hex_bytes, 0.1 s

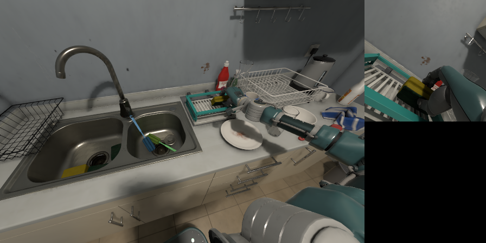R 227 384 577, -18 74 65, -19 -67 72, 20, tips 15 29 124, 24 63 125, 6 64 125, -10 43 57, -22 41 52. Base. Head -25 44. Camera 1349, 0 70 72, 100 0 0

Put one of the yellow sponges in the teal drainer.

8037FB8018008008009027FB7CA80380283380180182C8028017F38228057F4822800800800800800
